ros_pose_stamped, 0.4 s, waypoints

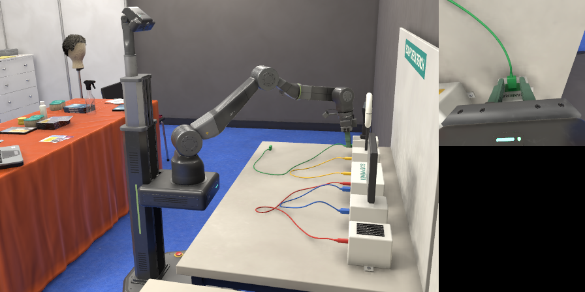R 738 304 857, 15 0 -99, 3 100 1, 33. Base. Camera 690 -1828 1472, -25 93 -28, 97 25 -3
pose: {position: {x: 0.7378, y: 0.3042, z: 0.8565}, orientation: {x: 0.016, y: 0.997, z: 0.002, w: 0.073}}
gripper: {position: 0.0328}
base: {forward: 0.0000, left: 0.0000, turn_left: 0.000}

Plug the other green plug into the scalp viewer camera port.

pose: {position: {x: 0.7358, y: 0.3047, z: 0.8660}, orientation: {x: 0.016, y: 0.997, z: 0.002, w: 0.074}}
base: {forward: 0.0003, left: 0.0001, turn_left: 0.000}
